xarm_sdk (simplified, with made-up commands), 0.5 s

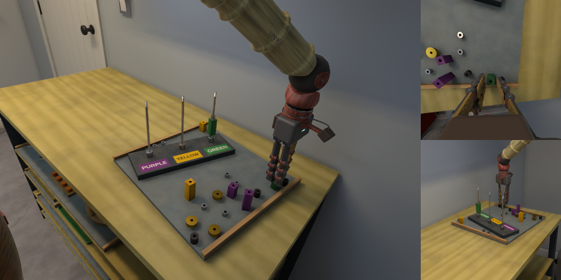R 668 -468 63, 0 0 -100, 97 -26 0, 29. Base. Camera 107 -547 496, 74 40 -54, 51 -85 8
arm.set_servo_cartesian([668.2, -467.5, 63.3, -179.9, 0.2, 75.2])
arm.set_gripper_position(188)
base.move(0.0, 0.0, 0.0)

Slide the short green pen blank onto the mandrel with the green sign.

arm.set_servo_cartesian([668.4, -467.0, 52.7, -179.9, 0.3, 75.0])
arm.set_gripper_position(91)
base.move(0.1, 0.0, 0.0)
